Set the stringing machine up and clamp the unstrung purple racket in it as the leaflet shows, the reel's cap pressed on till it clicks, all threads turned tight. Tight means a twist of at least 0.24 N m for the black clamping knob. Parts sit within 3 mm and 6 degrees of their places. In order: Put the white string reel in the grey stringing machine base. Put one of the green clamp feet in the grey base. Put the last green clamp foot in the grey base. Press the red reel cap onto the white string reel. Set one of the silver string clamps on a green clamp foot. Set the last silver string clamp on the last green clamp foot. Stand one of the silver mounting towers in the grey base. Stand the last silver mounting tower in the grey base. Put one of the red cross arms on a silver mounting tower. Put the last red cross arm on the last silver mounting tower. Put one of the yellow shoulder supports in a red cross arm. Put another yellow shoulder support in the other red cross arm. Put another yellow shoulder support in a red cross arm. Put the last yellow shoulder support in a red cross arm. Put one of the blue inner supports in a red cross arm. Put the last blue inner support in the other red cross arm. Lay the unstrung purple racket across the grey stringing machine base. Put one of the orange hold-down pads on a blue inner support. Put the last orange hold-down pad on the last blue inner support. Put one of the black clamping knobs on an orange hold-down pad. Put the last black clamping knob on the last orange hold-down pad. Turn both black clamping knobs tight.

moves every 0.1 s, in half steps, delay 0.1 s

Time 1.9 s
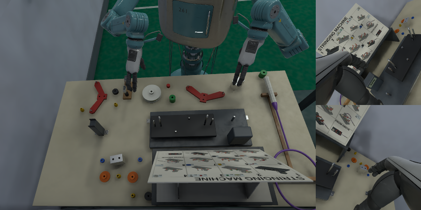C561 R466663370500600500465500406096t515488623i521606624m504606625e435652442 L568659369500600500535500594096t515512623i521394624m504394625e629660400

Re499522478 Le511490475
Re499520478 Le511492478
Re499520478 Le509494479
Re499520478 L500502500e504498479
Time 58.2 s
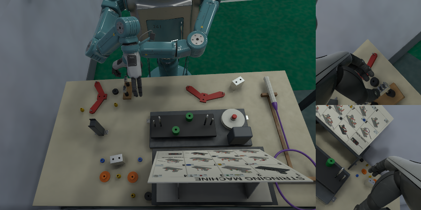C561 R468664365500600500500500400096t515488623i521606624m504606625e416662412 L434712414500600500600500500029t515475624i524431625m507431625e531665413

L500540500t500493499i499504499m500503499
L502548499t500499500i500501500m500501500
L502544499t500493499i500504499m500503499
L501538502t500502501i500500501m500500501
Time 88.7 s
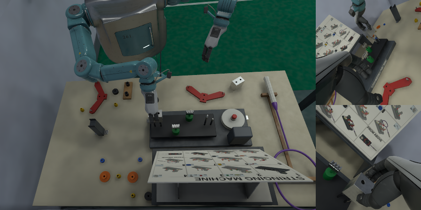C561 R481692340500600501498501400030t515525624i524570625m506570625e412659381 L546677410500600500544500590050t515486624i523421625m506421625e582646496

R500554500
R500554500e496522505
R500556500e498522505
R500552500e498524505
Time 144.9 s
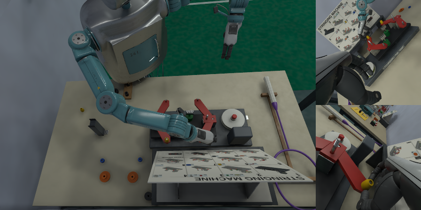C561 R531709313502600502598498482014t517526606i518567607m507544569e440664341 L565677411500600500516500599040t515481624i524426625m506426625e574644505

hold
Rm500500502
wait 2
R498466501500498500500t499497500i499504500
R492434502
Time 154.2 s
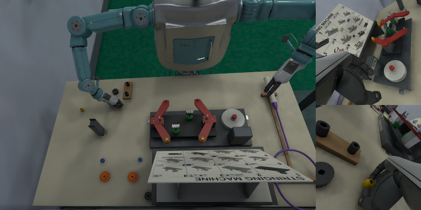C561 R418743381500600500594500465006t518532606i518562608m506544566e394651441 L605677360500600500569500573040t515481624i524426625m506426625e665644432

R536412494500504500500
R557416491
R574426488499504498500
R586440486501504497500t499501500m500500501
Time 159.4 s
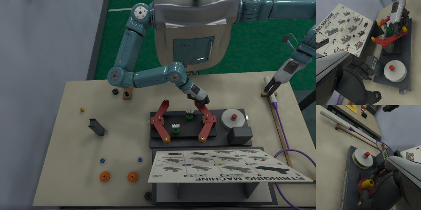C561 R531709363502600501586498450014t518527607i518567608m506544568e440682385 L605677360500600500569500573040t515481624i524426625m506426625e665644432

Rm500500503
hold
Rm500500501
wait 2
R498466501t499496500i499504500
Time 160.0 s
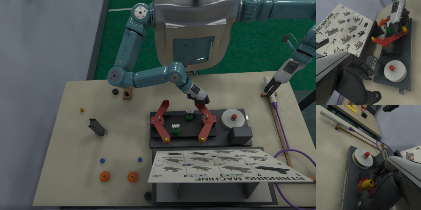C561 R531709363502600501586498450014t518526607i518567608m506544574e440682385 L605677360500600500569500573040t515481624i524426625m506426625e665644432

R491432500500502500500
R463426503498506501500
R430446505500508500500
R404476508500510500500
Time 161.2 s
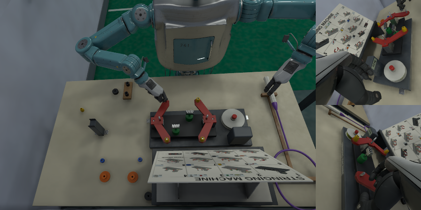C561 R480703367502600500577498436020t517522607i517571608m506544574e402666418 L605677360500600500569500573040t515481624i524426625m506426625e665644432

R390524509501510502500
R390524509500510500500
R390524509500510500500
R389524507501510502500
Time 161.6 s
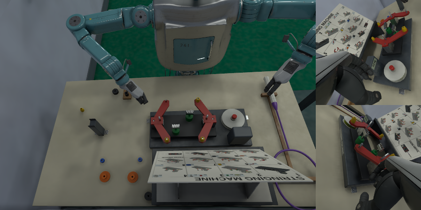C561 R457708369502600500572499431020t517522607i517571608m506544574e395649438 L605677360500600500569500573040t515481624i524426625m506426625e665644432

R389524507501510502500e504448544
R390524509500510500500e504466537
R390522509500510500500
R390522509501508502500
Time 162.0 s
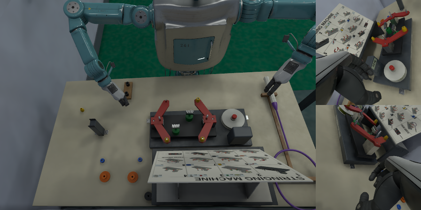C561 R434713370502600500567499425020t517522607i517571608m506544574e395637448 L605677360500600500569500573040t515481624i524426625m506426625e665644432

R390524509501508502500
R390524509501508502500
R391524511499510503500
R393524510499510503500
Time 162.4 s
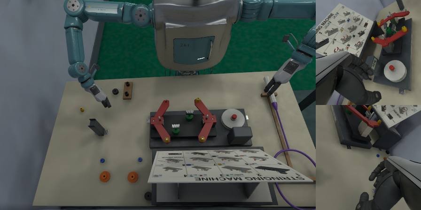C561 R410718372501600500562500421020t517522607i517571608m506544574e395636452 L605677360500600500569500573040t515481624i524426625m506426625e665644432

R390524509501510502500
R390524509501510502500
R392524508500508500500
R395524509501508502500
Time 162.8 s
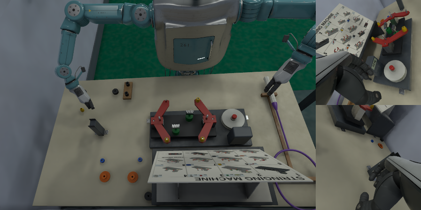C561 R387723374501600500556500417020t517522607i517571608m506544574e395640450 L605677360500600500569500573040t515481624i524426625m506426625e665644432

R401528507499510503500
R423538506499510503500
R452546504
R478534501501504502500
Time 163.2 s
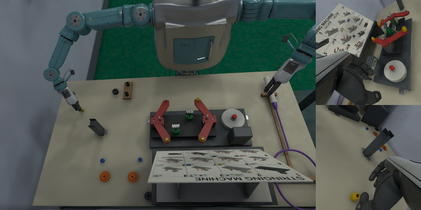C561 R369729375501600500551499414020t517522607i517571608m506544574e394648443 L605677360500600500569500573040t515481624i524426625m506426625e665644432

hold
hold
hold
R500528500t500501499i500499499
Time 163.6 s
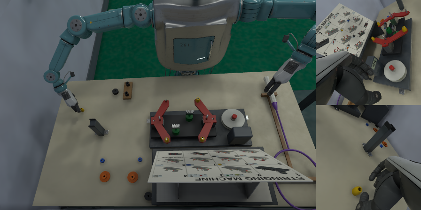C561 R368732375500600500550500413020t517522607i517571608m506544574e394651440 L605677360500600500569500573040t515481624i524426625m506426625e665644432

R502556499t500504499i500496499m500500499
R502562499t500501500i500499500m500500501
R500548500t500502500i500498500m500500499
R500526500i500500501m500500501
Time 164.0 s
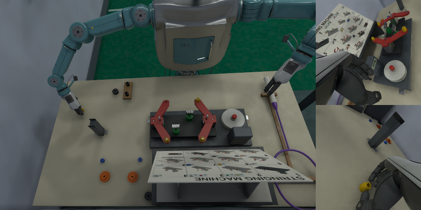C561 R368742375500600500550500413016t517525606i517569607m506544574e395656436 L605677360500600500569500573040t515481624i524426625m506426625e665644432

Ri500498500m500500499
Ri500500501m500500501
Rt500502500i500497500
Rt501507500i501492500
Ri500499500
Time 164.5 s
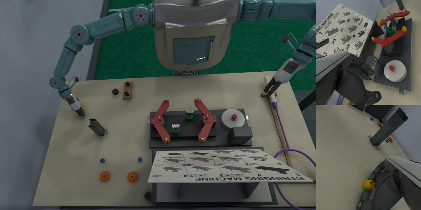C561 R368744375500600500550500413015t517526606i517568608m506544574e396658435 L605677360500600500569500573040t515481624i524426625m506426625e665644432

Rt501502499i501498499m500500499
Rt501503499i501497498m500500497
Rt500501499
Rt499500500i500498500m500500497
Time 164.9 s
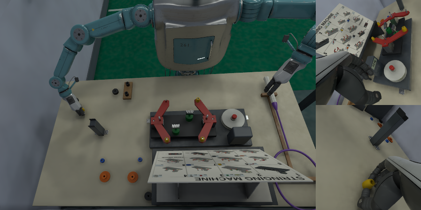C561 R368744375500600500550500413008t518531606i518564607m506544573e396658435 L605677360500600500569500573040t515481624i524426625m506426625e665644432

Rt500501500m500500497
Ri500498500m500500497
Rt501503499m500500497
Ri500497499m500500497
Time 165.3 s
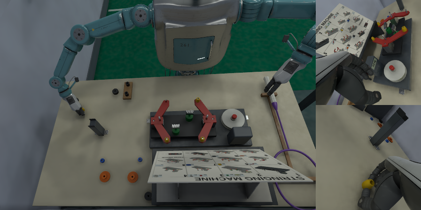C561 R368744375500600500550500413007t518531606i518562607m506544569e396658435 L605677360500600500569500573040t515481624i524426625m506426625e665644432

Rt500503499
R507484501500498500500
R520454498500496500500i501497499m500501499
R545438495500492500500t500503499m500501499
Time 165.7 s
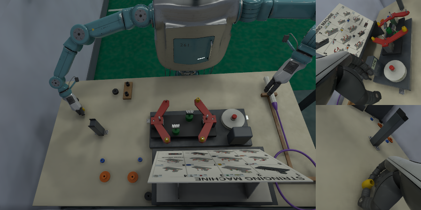C561 R368743375500600500550500413006t518532606i518562607m506544567e396657436 L605677360500600500569500573040t515481624i524426625m506426625e665644432

R578446493500488500500m500501499
R600458490500488500500t500504499i500496499m500500499
R609464489500488500500m500500498
R610464488501486497500t500505498i500495498
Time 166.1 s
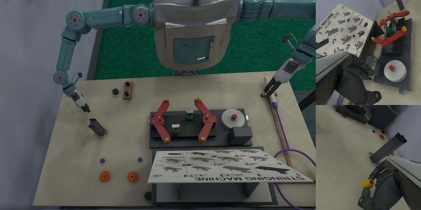C561 R383732374499600500556501417006t518532606i518562608m506545565e394646445 L605677360500600500569500573040t515481624i524426625m506426625e665644432

R610466488501486497500t501505498m500500498
R609466489501486497500
R609466489499488498500t501506498i501494498
R609466489500488500500
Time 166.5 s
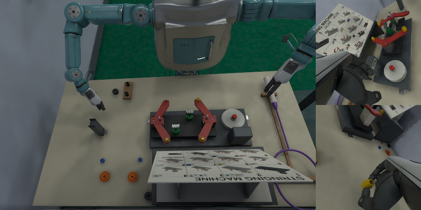C561 R406725371499600501564501423006t518532606i518562608m506545563e395640449 L605677360500600500569500573040t515481624i524426625m506426625e665644432

R609466489502486499500
R608466488501486497500
R608466488501488497500
R609468489501488497500
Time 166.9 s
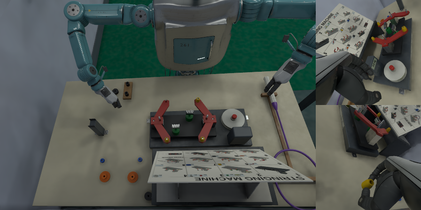C561 R429718369499600501571501429006t518532606i518561608m506545563e395640447 L605677360500600500569500573040t515481624i524426625m506426625e665644432

R610466488499488498500
R610466488500488500500
R608466488500488500500
R608466488501486497500
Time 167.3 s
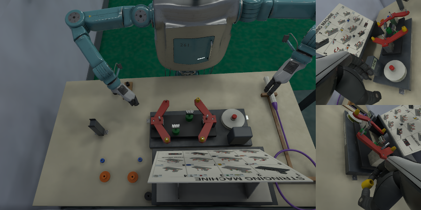C561 R452711367499600501577501436006t518532606i518561608m506545563e394648439 L605677360500600500569500573040t515481624i524426625m506426625e665644432

R609466489501486497500e519558420
R607466490499488498500
R604466490500488500500
R597470489500488500500
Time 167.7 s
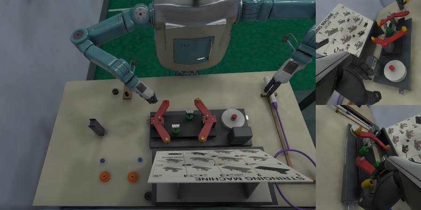C561 R474703365500600501583500444006t518532606i518561608m506545563e399660423 L605677360500600500569500573040t515481624i524426625m506426625e665644432

R582474491500490500500
R557482495
R527492499
R506500499499498498500
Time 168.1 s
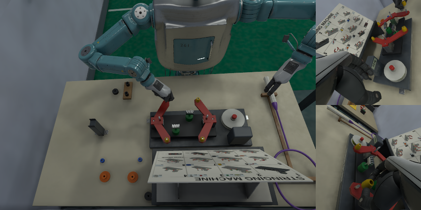C561 R492698363500600501586501449006t518532606i518561608m506545563e408667406 L605677360500600500569500573040t515481624i524426625m506426625e665644432

hold
R498500501
R498502501
R500514500
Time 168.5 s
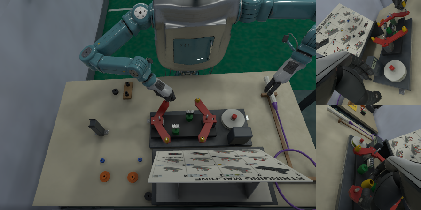C561 R492698363500600501587500450006t518532606i518561608m506545563e409667406 L605677360500600500569500573040t515481624i524426625m506426625e665644432

R500528500499500498500
R500530500
R498524501
R500516500
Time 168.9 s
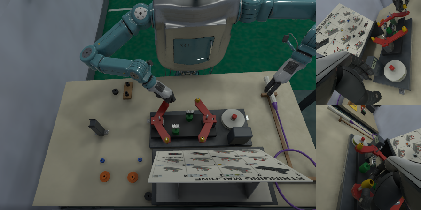C561 R492702363501600500587499450006t518532606i518561608m506545563e408669407 L605677360500600500569500573040t515481624i524426625m506426625e665644432

R500512500
R500510500
R500510500
hold
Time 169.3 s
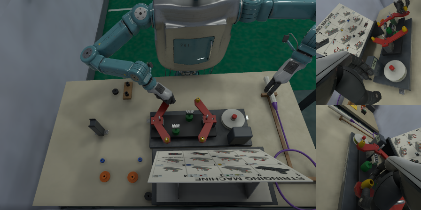C561 R492705363501600500587499450006t518532606i518561608m506545563e408670408 L605677360500600500569500573040t515481624i524426625m506426625e665644432

hold
hold
R500512500
R500522500t500504498i501495497
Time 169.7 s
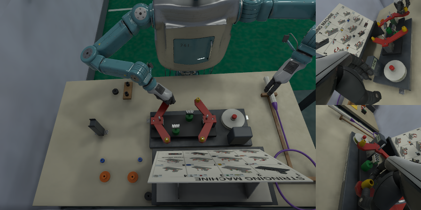C561 R492706363501600500587499450006t518532606i518561608m506545563e408671408 L605677360500600500569500573040t515481624i524426625m506426625e665644432

R500518500t500501499i500498499
Rt500499500i500501500
Rt500499500i500502500
R500500500t500497501i500502500
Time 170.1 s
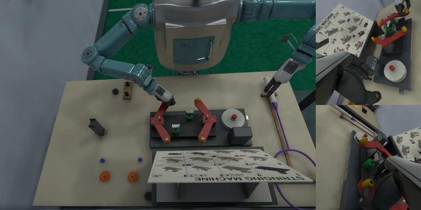C561 R492709363501600500587499450006t518532606i518562608m506545563e408672409 L605677360500600500569500573040t515481624i524426625m506426625e665644432

Rt500497501i500502500
Rt499495501i499505500m500500502
Rt499497500m500499506
Rt500498499i500503499m500498507
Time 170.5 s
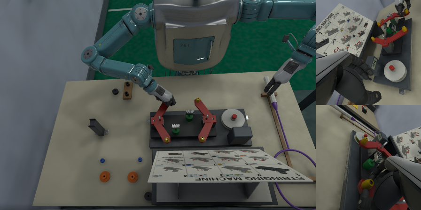C561 R492709363501600500587499450012t518528607i518565608m506545563e408672409 L605677360500600500569500573040t515481624i524426625m506426625e665644432

Ri500500499m500499507
Rm500500505
Rm500501504
hold
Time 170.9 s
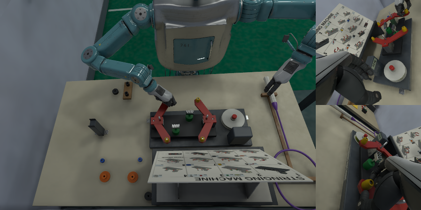C561 R492709363501600500587499450014t517526606i517568607m506543572e408672409 L605677360500600500569500573040t515481624i524426625m506426625e665644432

hold
R497464499500502500500t499496500i499504500
R493432495500506500500
R464434477500510500500
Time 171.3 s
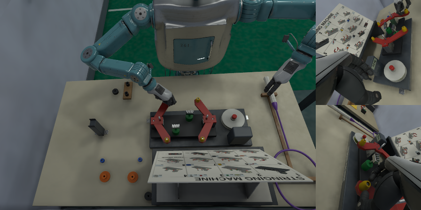C561 R492704363501600500586499449017t517524606i517569608m506544574e408671409 L605677360500600500569500573040t515481624i524426625m506426625e665644432

R434462457500516500500
R416498444500518500500i500501500
R412526442501518502500e479484532
R415542435501518502500
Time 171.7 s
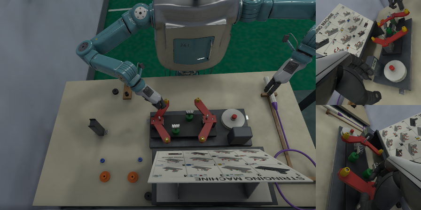C561 R478699354501600500580499440020t517522606i517572608m506544574e405665412 L605677360500600500569500573040t515481624i524426625m506426625e665644432

R423546428500518500500
R434548420500518500500
R446546411498518501500
R461546405499518503500
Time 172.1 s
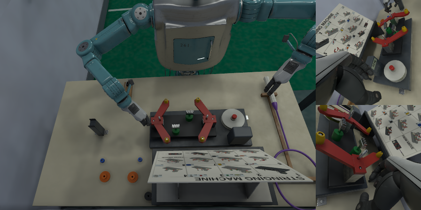C561 R463708338501600501571500430021t517522606i517572608m506544574e404666413 L605677360500600500569500573040t515481624i524426625m506426625e665644432

R471546399499520503500
R482546395499520503500
R491546395498518501500
R496556403497518502500
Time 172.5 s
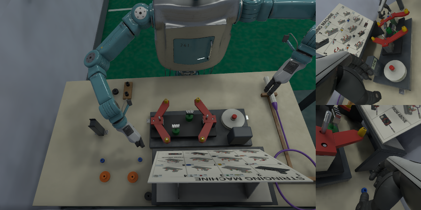C561 R457718317501600502561501421021t517522606i517572608m506544574e413672402 L605677360500600500569500573040t515481624i524426625m506426625e665644432

R498566419497518504500
R499572445497516504500
R500566472498512501500
R501542490e513510495
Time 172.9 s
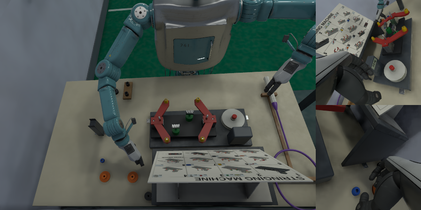C561 R456732302500600501551501414021t517522606i517572608m506544574e426677391 L605677360500600500569500573040t515481624i524426625m506426625e665644432

R503514496498502501500
hold
hold
R500500500
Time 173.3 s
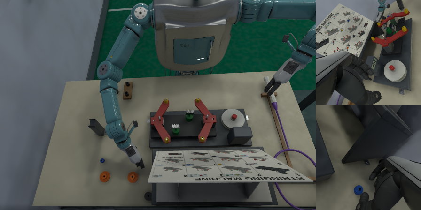C561 R457735302500600501550501413021t517522606i517572608m506544574e428678390 L605677360500600500569500573040t515481624i524426625m506426625e665644432

R500512500t500501500i500499500
R500534500t500503499i500497499m500500499
R502546499t500501500i500499500m500500501
R502542499t500503499i500498499m500500499
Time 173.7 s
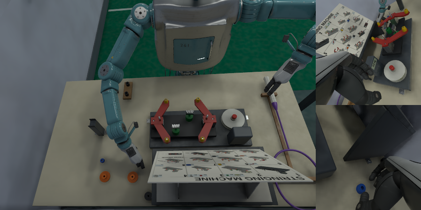C561 R457741301500600501550501413018t517524606i517570607m506544574e430680390 L605677360500600500569500573040t515481624i524426625m506426625e665644432

R500528500t500500501i500499500m500500501
Rt500501500m499500500
Rt500502499i500496499m500500498
Rt501500500i500500501m500500501
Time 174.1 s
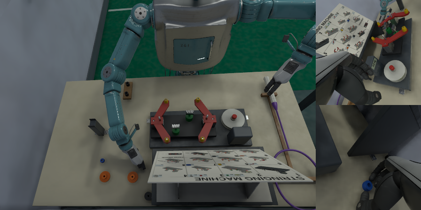C561 R457744301500600500550500413017t517525606i517569607m506544574e432682390 L605677360500600500569500573040t515481624i524426625m506426625e665644432

Rt501504501i500496501m500500501
Rt501509501i501492501
Rt500501500i500499500m500500499
Rt500502498i500497498m500500497
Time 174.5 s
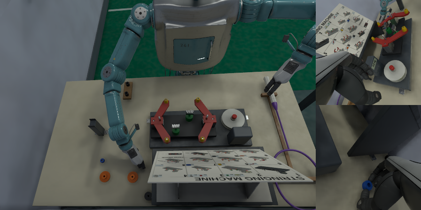C561 R457744301500600500550500413008t518530607i518564608m506544574e432682390 L605677360500600500569500573040t515481624i524426625m506426625e665644432

Rt500503497i500497497
Ri501495498m500500497
Rt501504499m500500497
Rt501504499i501496499m500500497
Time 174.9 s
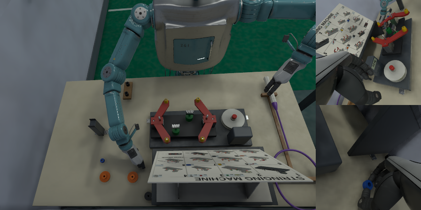C561 R457745302500600501550501413008t517531605i518563606m506544571e432682390 L605677360500600500569500573040t515481624i524426625m506426625e665644432

Ri501496499m500500497
Rt500505499i500495499m500500497
Rm500500497
R500494500
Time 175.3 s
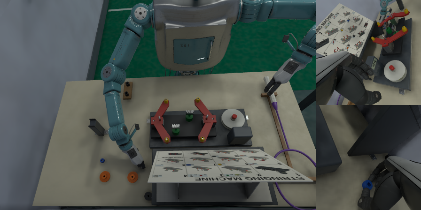C561 R457744301500600500550501413007t518531606i518563607m506544567e432682390 L605677360500600500569500573040t515481624i524426625m506426625e665644432

R500466500i501495498m500500497
R500432500
R500406500
R500396500m500501499
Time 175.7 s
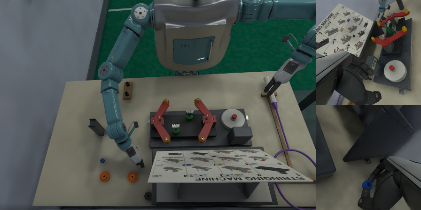C561 R457735302500600500550500413007t517531606i518563607m506544564e429679391 L605677360500600500569500573040t515481624i524426625m506426625e665644432

R500392500
R503390501500500500500e481452495
R515394506e485452494
R530400513
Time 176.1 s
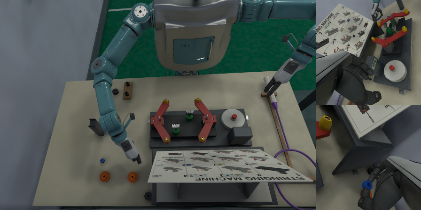C561 R457712302499600500550500413008t517531606i518563607m506545563e424671390 L605677360500600500569500573040t515481624i524426625m506426625e665644432

R555418524
R576436533
R590460541
R595476543
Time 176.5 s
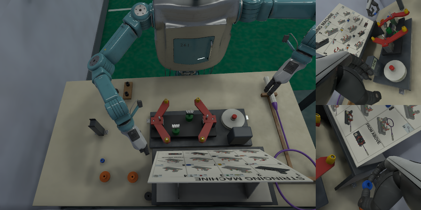C561 R470696307499600500549500413008t517531606i518563607m506545563e423664389 L605677360500600500569500573040t515481624i524426625m506426625e665644432

R599488545
R601496544
R601500544e531504478
R601500544e536502475
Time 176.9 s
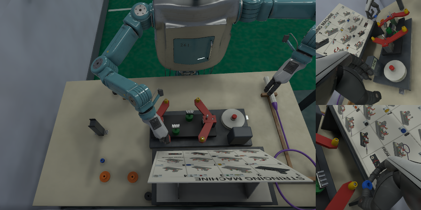C561 R490694317499600500549500413008t517531606i518563607m506545563e427665386 L605677360500600500569500573040t515481624i524426625m506426625e665644432

R601500544
R599500545
R599500545
R599500545
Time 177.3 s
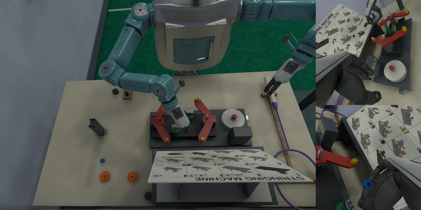C561 R511694327500600500549500413008t517531606i518563607m506545563e436666381 L605677360500600500569500573040t515481624i524426625m506426625e665644432

R598500544
R595500543
R582500536e563496481
R565500530
